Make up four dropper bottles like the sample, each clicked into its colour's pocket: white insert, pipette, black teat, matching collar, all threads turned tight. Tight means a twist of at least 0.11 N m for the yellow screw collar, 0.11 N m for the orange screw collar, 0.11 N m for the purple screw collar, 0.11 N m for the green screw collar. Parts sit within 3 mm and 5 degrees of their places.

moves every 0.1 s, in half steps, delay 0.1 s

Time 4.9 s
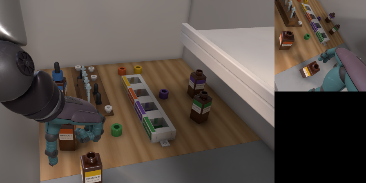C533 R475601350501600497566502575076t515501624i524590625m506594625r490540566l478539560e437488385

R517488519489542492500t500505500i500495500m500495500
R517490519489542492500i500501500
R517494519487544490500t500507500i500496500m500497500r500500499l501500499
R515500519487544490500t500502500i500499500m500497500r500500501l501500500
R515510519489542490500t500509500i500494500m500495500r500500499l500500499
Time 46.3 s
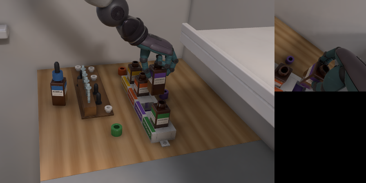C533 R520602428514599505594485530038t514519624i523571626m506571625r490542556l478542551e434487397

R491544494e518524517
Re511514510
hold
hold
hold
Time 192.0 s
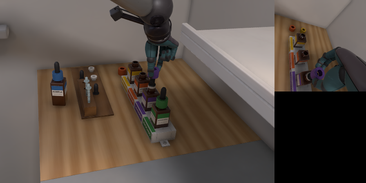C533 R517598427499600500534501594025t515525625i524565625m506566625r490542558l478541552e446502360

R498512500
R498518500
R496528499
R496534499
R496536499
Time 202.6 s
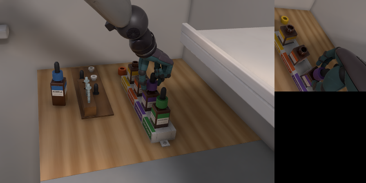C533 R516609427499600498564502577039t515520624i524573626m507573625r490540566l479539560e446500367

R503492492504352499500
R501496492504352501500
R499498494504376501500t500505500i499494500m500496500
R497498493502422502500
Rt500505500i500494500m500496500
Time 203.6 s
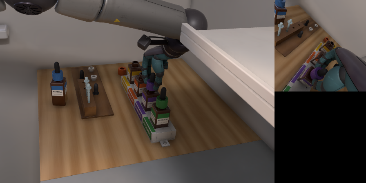C533 R517608427500600500456500590029t515522624i524566626m507566625r490540566l479539560e458529364

Rt500508499i499493499m500498499r500501499l500500499
Rt501513498i499491498m500496498r500500497l500500497
R498498498500510500500t501514497i499490498m500494498l501500497
R498498500500550500500i499490497r500500497
R498498500500594500500t501514497i498489497m499492498r500500497l501501497
R498498500500628498500r500500497
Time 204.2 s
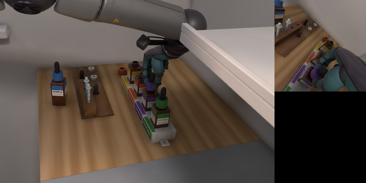C533 R517608427499600500463500593024t515525624i525564626m506565625r490540563l479539557e458528363

R498500500500644498500m500494498r500500497
R496500499500650498500r500500497l500500498
R496502497500646498500
R494500497500630498500
R497500495500614498500t504515496r500501498l500501498
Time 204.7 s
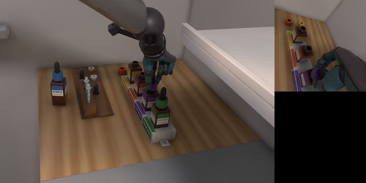C533 R517608427499600499553501585024t513525624i524563626m506565625r491540559l479540553e447504362

R497500495500600498500
R497500495500592498500
R494500497498588498500m499493498r499501499l500501499
R494500497498584500500e423510719
R494500499498586500500e415540717
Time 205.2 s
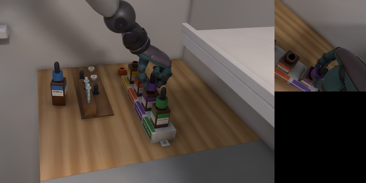C533 R517609427499600501596500529024t515526624i524564626m506565625r490541557l479541551e437490398

R496502499498596500500t502512497i498488496r500502499e409574718
R496500499496608499500
R496498499496622499500
R495498503496634499500
R495498503496644499500
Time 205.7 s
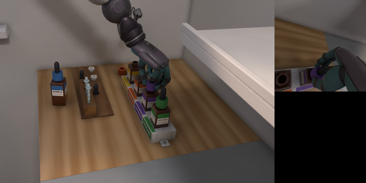C533 R517609426499600502592501462024t517525624i525564626m506564625r490543556l478542551e420504439

R495498505496648499500t499514497m501496499
R495498503496650499500
R495500503498648500500t500513497i498490497m500496498
R496500501498616502500t501506499i499496499m499497499
Rt502499500i500501500m499499500
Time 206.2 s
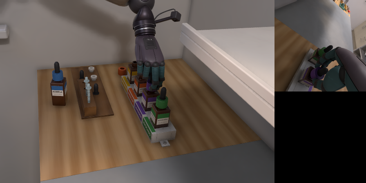C533 R517608426501600500517500401024t514525624i525564626m506565626r490543556l478542551e424532450

Rt502497500i500503500m500502500
R496498501502504500500t502495500i500504500m500504500
R498498502502466500500t500493500i500510499m500508499r500499502l500499501
R498498500502420500500t499497500i499509499r500498506l500498505
R498498500500380500500t499500500i499506500m501504500r500499505l500499504
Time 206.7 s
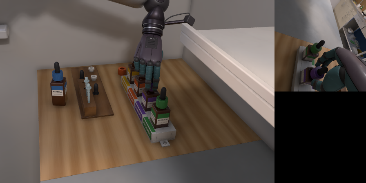C533 R517609427500600500491500400034t516520624i525569626m506569625r490543556l478541551e431536446

R496498497500360500500i499500500r500499503l501499506
R496498497498352500500r500500502
R496498497498352498500r500500502l501499504
R494500497498358498500r500500502l500500502
R494500497498368498500r500500502l500500502
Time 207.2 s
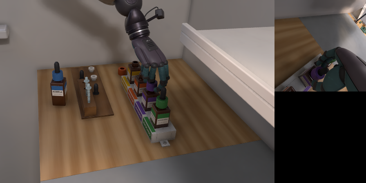C533 R517609427499600501572502430038t515520624i524574625m507573625r490541562l479539558e417517450

R496498499500378498500r500500502l500500501
R500494502501390496500r500500502
R502490502503402496500
R501488504503408496500r500499501
R502488502503410496500r500499501e577490273
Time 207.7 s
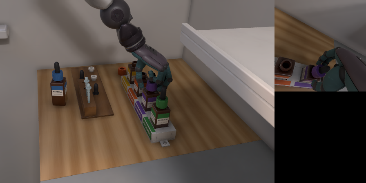C533 R516610426498600499600502505038t515520624i524573625m507573625r490541565l479539560e430493417

R502488502505408497500e568518276
R504488501505406497500
R504488501504394499500
R504488499504378499500
R505488497504364499500e554628351
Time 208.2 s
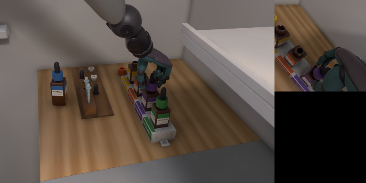C533 R516610427499600498577502564038t515520624i524573625m507573625r490540566l479539560e444496376

R505490493506356499500e554638405
R504492490506378499500t500505500i500496500m500495500e545616457
R501494492504422499500
R499496494i500496500m500495500
Rt499499500i500496500m500495500
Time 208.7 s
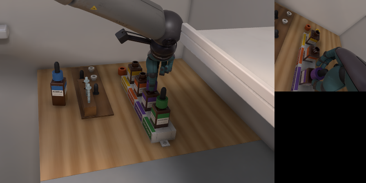C533 R517609427500600500503500600032t516523624i524571625m507570625r490540566l479539560e453518357

Ri500496500m500495500
Ri500496500m500499500
Ri500496500
Ri500495500
Rt500504500i500499500m500497499
Rt501510498i499497499m500494498r500501498l500500498
Rt501515497i499494498m499492497r500500497l501500497
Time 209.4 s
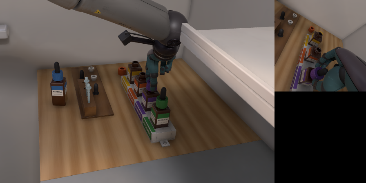C533 R517608427500600500498500600028t515523624i524565626m507567626r490540566l479539560e454519357

R496498497500530500500t501511497i499494498
R496498499500574500500t500508498i499495498m500494498r500500497l501501497
R496498501500616500500r500500497
R496500501500638500500i499496499l500500498
R496500499500636500500t502510498r500500497l500500498
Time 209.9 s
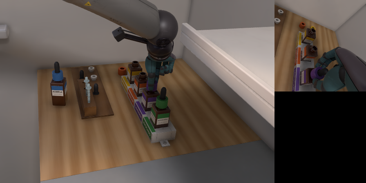C533 R517609427499600500528501596025t514525624i524565625m506565625r490540562l479540556e450512357

R496500497500622498500t503512498i499496499m499494498l500500498
R495500495500608498500t504513498i499495499m499493498r500501497l500501498
R494500497500598498500l500501498
R496500497498592498500t503512497r499501498
R496500499498588498500t502511497i499493498m500492497e422502721
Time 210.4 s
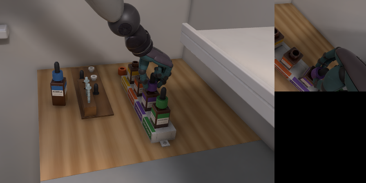C533 R517609427499600501590501544024t514526624i523565625m506566625r491541558l479541553e440492387

R496498499498586500500r499501499l500501499
R496500499498594500500
R496498499498608500500e402598719
R496498499496622499500t500511497r500502499
R498496502496634497500
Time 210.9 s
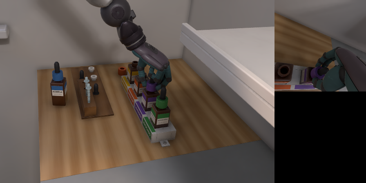C533 R517609426499600501598501482024t516526624i524566625m506565625r490542557l478542551e425497429

R497496504496642497500
R495496503496648499500
R495498503496650499500
R496498501498650500500
R496498501498628502500t500507499i500497499m500496499
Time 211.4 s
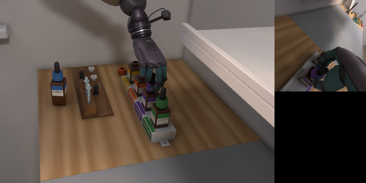C533 R517609426500600501541501409024t515525624i524565625m506565625r490543556l478542551e420526451

R496498501498582502500t501500500i500499500m500499500
Rt501498500i500502500m500502500
R496498501500510500500t501496500i500504500m500504500
R498498502502480500500t500496500i500505500m500504500
R498498500502434500500t500498500
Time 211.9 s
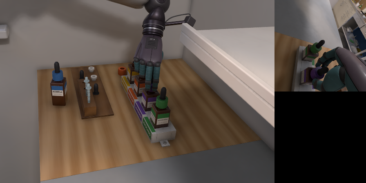C533 R517609427500600499486499401029t515523624i524568625m506568625r490543556l478542551e432536445

R498498498500392500500i500503500m500503500r500499501l500500501
R496498497500366500500i500502500m500503500r500498503l501498503
R494498497498354500500t500499500i500502500r500496504l501497504
R496498497498350500500r500498506l500499503
R496500497498354498500l500499502
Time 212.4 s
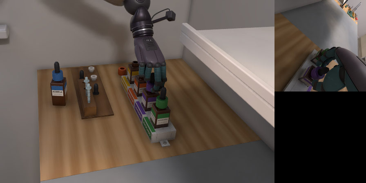C533 R517609427499600501549501413036t515521624i524572625m506572625r490541559l479540554e419523451

R496500497500362498500r500500503l500500502
R496500499500372498500r500500502
R498496502501386496500r500500502l501500502
R499492504503398496500r500500502
R499490504503406496500r500500502l500500502
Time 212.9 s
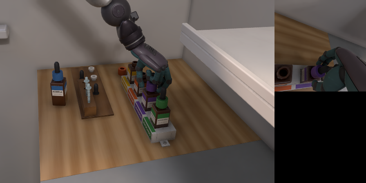C533 R517610426498600499599502487037t515520624i524573625m506573626r490540564l478539557e426497427

R501488504503410496500l500500502
R502488502503410496500e570510278
R504486501505408497500e560536287
R502488500504402499500e555564294
R504488501504386499500e556600302
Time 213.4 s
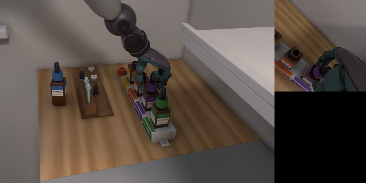C533 R516610427499600498588502548037t515520624i524573625m506573626r490540566l478539559e441493385

R504490499504370499500e554628328
R505490495504358499500e554644377
R504490490506366499500t500504501i500495500m500495500e551636435
R501492492506408499500
Rt500504500i500495500m500495500
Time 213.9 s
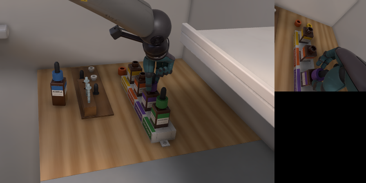C533 R517609427499600498520502598036t515521624i524572625m506572626r490540566l478539559e451515356

Rt500505500i500495500m500495500
R498498498t500500499i500495500m500495500
Ri500495500m500497500
Rt500504499i499499500m500498499
Rt500510498i499498499m500496498r500501499l501500499
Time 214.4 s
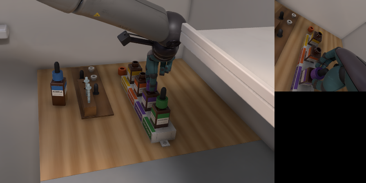C533 R517609427500600501499499600027t515523624i524565626m506566626r490540566l478539559e454521355

Rt501516497i499495498m500494497r500500497l501500497
R498498500498532500500t501516497i499493498m500493497
R498498500498578500500m500492497r500500497
R496498501498618500500r500500497l501500498
R496500501500640500500t500515496l501501498
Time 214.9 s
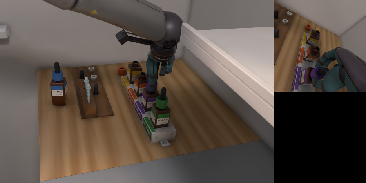C533 R517609427499600500514500599025t516525624i524565625m506566625r490540563l479539556e452517355

R496500499500634498500r500500497l500500498
R496500497500618498500r500500497l500500498
R497500495500602498500
R497500495500592498500t503514496r500501497l500501498
R497500495498588498500
